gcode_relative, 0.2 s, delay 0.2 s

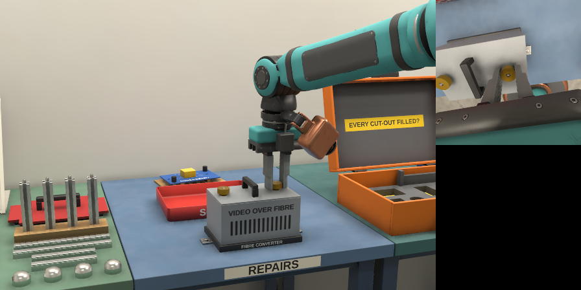R 568 57 116, 0 0 -100, -11 -99 0, 23. Camera -357 670 454, 87 -45 -23, -46 -89 0

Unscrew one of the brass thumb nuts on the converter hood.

G91 G1 X0.7 Y0.2 Z0.2 A-0.3 B0.4 C-24.0 S38.0
